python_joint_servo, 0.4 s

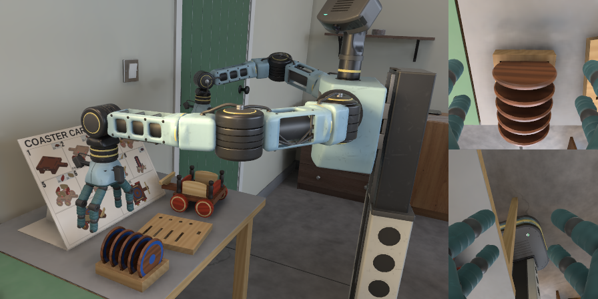R joints 110 35 -120 78 -71 77 -37, 561 -223 159, 1 -1 -100, -30 -95 0, 47, tips 19 -32 131, 19 32 131, -19 31 131, -19 -31 131. L joints 88 56 -90 64 -90 88 -92, 553 434 130, 0 0 -100, -17 -98 0, 102, tips 19 59 131, 19 -59 131, -19 -59 131, -19 59 131. Torso joints 680. Base. Camera 91 1117 533, 26 -92 -28, -96 -28 5
right.servo_j([1.927, 0.619, -2.087, 1.359, -1.231, 1.342, -0.640])
right.gripper.move(0.047)
right.move_thumb(0.019, -0.032, 0.131)
right.move_index(0.019, 0.032, 0.131)
right.move_middle(-0.019, 0.031, 0.131)
right.move_ring(-0.019, -0.031, 0.131)
left.servo_j([1.540, 0.982, -1.574, 1.122, -1.572, 1.536, -1.606])
left.gripper.move(0.102)
left.move_thumb(0.019, 0.059, 0.131)
left.move_index(0.019, -0.059, 0.131)
left.move_middle(-0.019, -0.059, 0.131)
left.move_ring(-0.019, 0.059, 0.131)
torso.move(0.680)
base.move(0.000, 0.000, 0.000)

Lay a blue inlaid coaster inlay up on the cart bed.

left.servo_j([1.438, 0.963, -1.590, 1.100, -1.579, 1.421, -1.608])
